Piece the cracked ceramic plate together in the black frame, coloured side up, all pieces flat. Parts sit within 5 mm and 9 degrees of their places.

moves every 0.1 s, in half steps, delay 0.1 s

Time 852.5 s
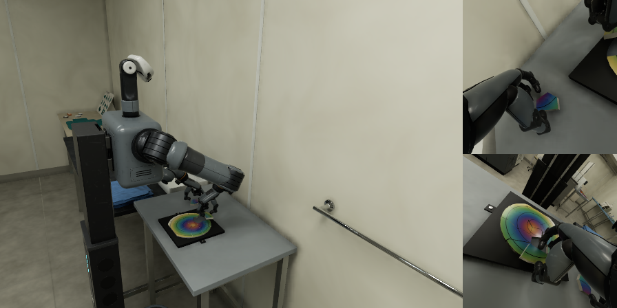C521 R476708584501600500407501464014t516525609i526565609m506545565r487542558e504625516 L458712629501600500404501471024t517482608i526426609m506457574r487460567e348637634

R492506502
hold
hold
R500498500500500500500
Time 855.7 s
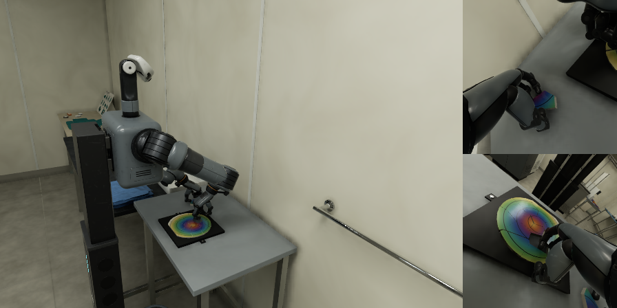C521 R472714585502600501412502453015t516524609i526566609m506544564r486543556e500628522 L458715629501600500404501472017t517478608i526431609m506457574r487460567e349638633

R500490500t500498500i500505500m500499504r500498504 Lt501490497i499511495m500500497r500500497
R501482498t501499499m500500506r500499505 Lt501492497i500508496
R504478493500504500500t501501499m500500506r500499505 Lt501489497i499511496m500500497r500500497
R512478486500508500500i500500499m500500506r500499505 Lm500500497r500500497
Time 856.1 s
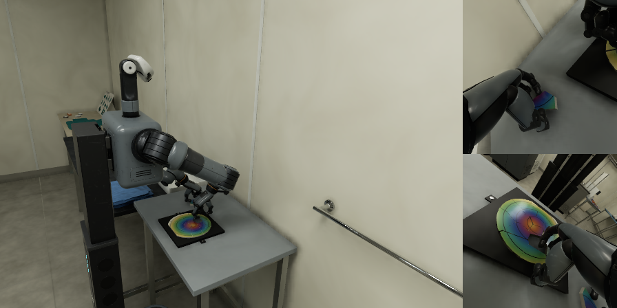C521 R472713585502600501412502453021t516520609i526571610m506544567r487542560e501627521 L458715629501600500404501472017t517478608i526432609m506457572r487460564e349638633

R533478464500518500500m500500505r500499505 Lt502488496i499512495m500500497r500500497
R554478440500530500500m500500504r500499504e539476416 Lm500500497
R574484417500544500500e540472385 Lt502487495i499513494r500499498
R587490402499552502500e530470368
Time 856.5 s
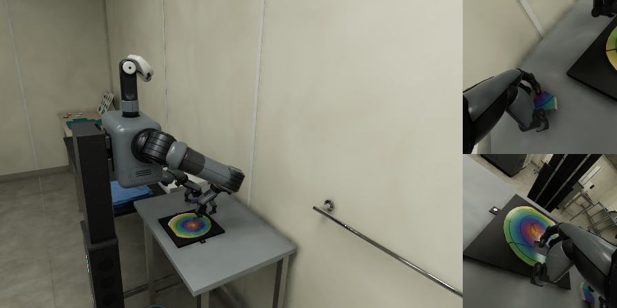C521 R478708578502600501406502465020t517521608i526571609m506544574r487541566e507624510 L458715629501600500404501472017t517478608i526432609m506457568r487460561e349638633

R592492393501554503500e516468364 L500492500t503486495i499514494m500499498r500499498
R592494393499554502500e503462370 L500484500
R592496393500556500500e492462382 L501478496500504500500t504485494i499515493r500499499
R592498393500556500500e484460394 L502476489500512500500t504483494i499516493m500500499r500499499
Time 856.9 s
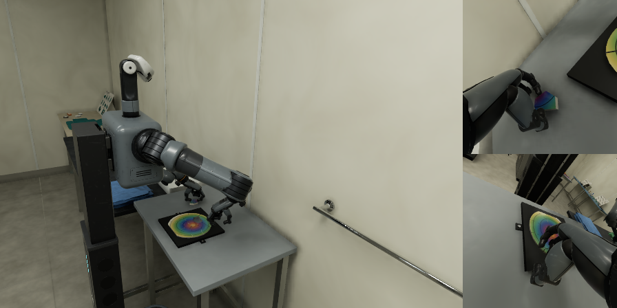C521 R497706556501600500400501504020t517521608i526571609m506544575r487541566e510617482 L458713629501600500404501472016t516477608i526434609m506456566r487458559e349637634

R592500393499554502500e477462405 L507472476500534500500
R590502397499554502500e476466424 L510474459500558500500t504482493i499516492m500500499r500500499
R579500411502548501500e478468440 L514480442499578502500t504481492i499516491
R563500427500536500500 L517488432497592501500
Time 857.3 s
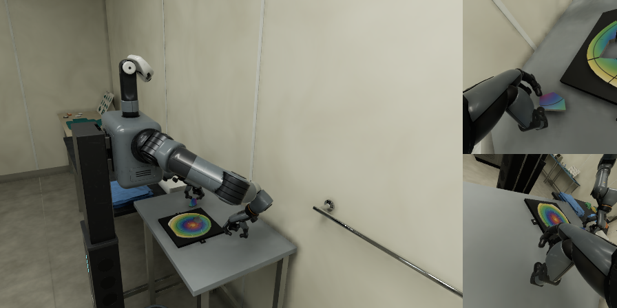C521 R514705536501600499408501539020t517521608i526571609m506544575r487541566e506609462 L458709625501600500401501489012t516475608i525437609m506456565r487457558e351630641

R540500454500522500500 L517494432497596501500t503484494i499514493m500499499
R522502478500512500500 L515498433500594500500i499507499r500499499
L516498436500592500500t498508505i500497506m500501510r500502509
R501500498 L509498458499560502500t499503504i500500505
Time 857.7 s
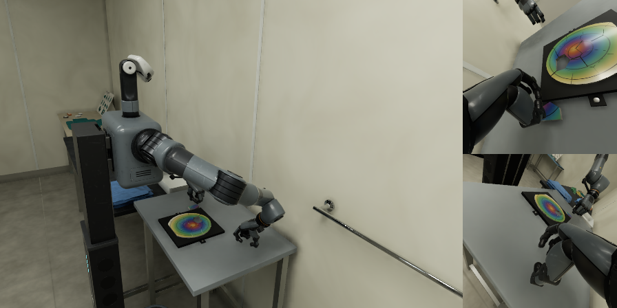C521 R526706522500600500421500561020t517521608i526571609m506544575r487541566e503606455 L462707609501600500419500559000t519460603i524449604m506455564r486457557e371616655

L504498483t499500503i500501503
R497498501500500500500 L498500496497504501500t500496501i500502501
Lt500495500r500500501
Lt500495500
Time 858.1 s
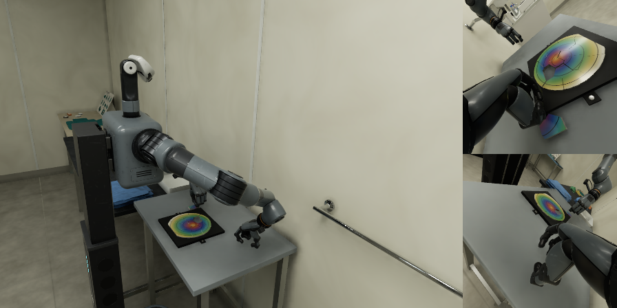C521 R526706522500600500421500561020t517521608i526571609m506544575r487541566e503605455 L463707604500600500438500578000t518462607i524449609m506456574r487460566e382611658

Lt501495497i500506496m500500498r500500498
Lt500499499i500503498m500500497r500500497
L499500502t500499499m500500497r500500497
L494498508500502500500m500500497r500500497
